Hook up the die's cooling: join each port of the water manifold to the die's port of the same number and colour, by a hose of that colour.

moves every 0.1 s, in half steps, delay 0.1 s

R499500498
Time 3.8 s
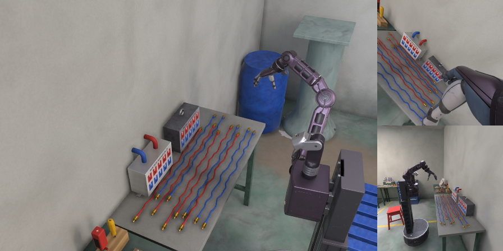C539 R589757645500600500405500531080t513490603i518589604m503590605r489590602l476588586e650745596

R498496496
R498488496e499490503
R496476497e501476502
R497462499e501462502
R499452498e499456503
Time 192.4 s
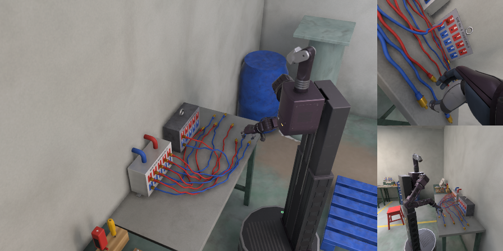C539 R580865670505594533407492536034t513516605i520563606m505563605r491534555l482533550e664809658

R504514501497510497500e496504502
R500506500499504499500e497502503
hold
hold
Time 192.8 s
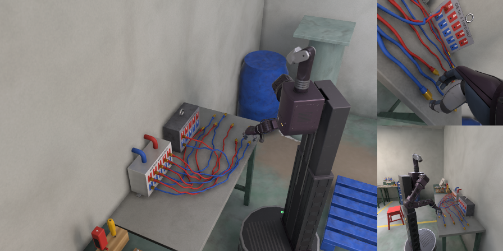C539 R582868670509595530411494545034t513516605i520563606m505563605r491534555l482533550e663810658

hold
hold
hold
R497500497
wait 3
R494512492e490506507
R489526485e481512518
R491536489e476512529
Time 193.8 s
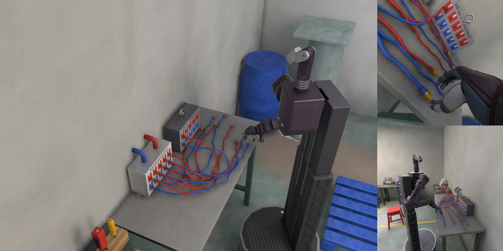C539 R581869670509595530411494545034t513516605i520563606m505563605r491534555l482533550e663810658

R494536500e479506532
R500530506e485502525
R502522504e492502512
R500512500e497502503
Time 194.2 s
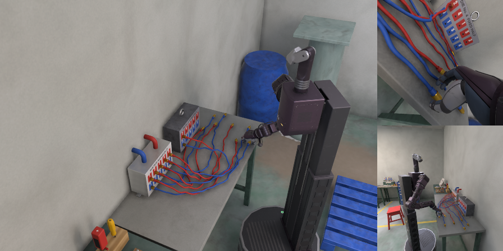C539 R580876670509595530411494545034t513516605i520563606m505563605r491534555l482533550e659812664

R499504499e497500500
Re499500501
hold
hold
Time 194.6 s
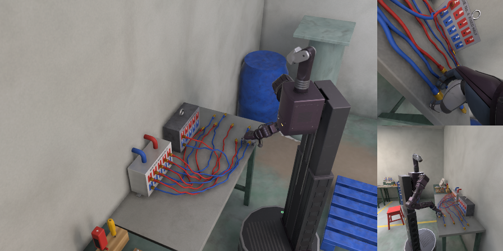C539 R581877670509595530411494545034t512516604i520563606m505563605r491534555l482533550e658812664

R499500499t501505500i500494500m500495500
hold
R499498499i500494500m500495500
Rt500505500i500494500m500495500
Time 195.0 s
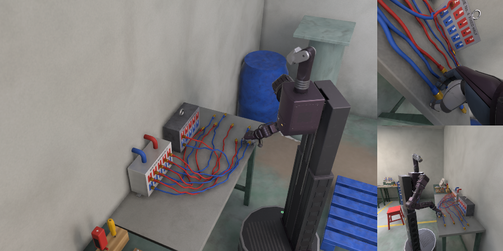C539 R581877670509595530411494545027t513519605i520559606m505559605r491534555l482533550e658812664

Rt500504500i500494500m500495500
R499500499t500504500i500494500m500495500
Rt500504500i500494500m500495500
Rt500500499m500494500
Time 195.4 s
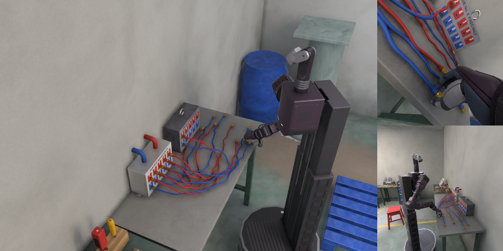C539 R581877670509595530411494545017t513523605i520552606m505553606r491534555l482533550e659812664

Rt500508498i499495498m500497498
Rt501516495i498493497m500494497r500500498l501500498
Rt502523492i498491496m500492495
Rr500500498
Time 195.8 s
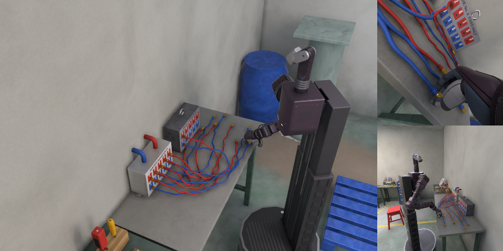C539 R581877670509595530411494545013t513524604i520549605m505551605r491534555l482533549e659812664

Ri498489496m499490496r500500498l501500498
Rm499490496r500500498
Rr500500498l500500498
R496490502
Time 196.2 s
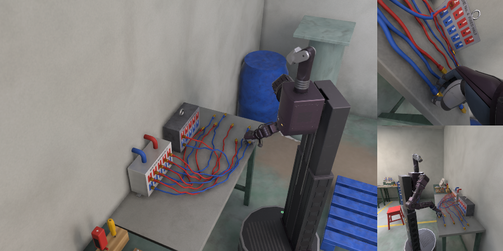C539 R581877670509595530411494545012t513525604i520549606m505551605r492534552l483533547e659812664

R493470510500496500500r500500498l500500498
R488458522501486499500
R480460531501472499500
R468470535501464499500r500501498l500501499
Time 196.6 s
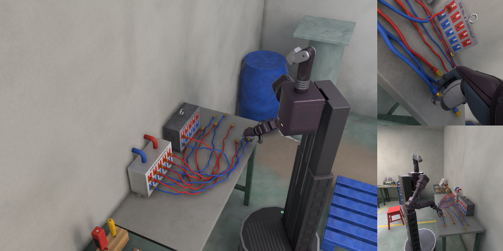C539 R579871673507595531408494540012t513525604i520549606m505551605r492534550l482533545e659810668

R456474539501460499500
R448478539501460499500
R441482541501458499500e438450603
R434488542500458497500
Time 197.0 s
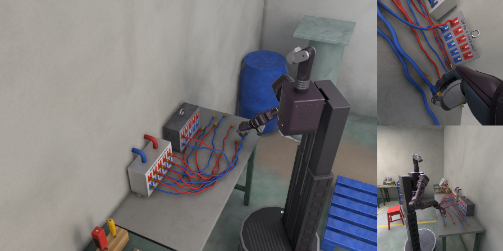C539 R571866681500595532401495514012t513526604i520549606m505551605r492535548l482534544e653803686

R428490543500460497500r500501499l500501499
R424494539500460500500
R421496533500460500500
R420500527501460499500
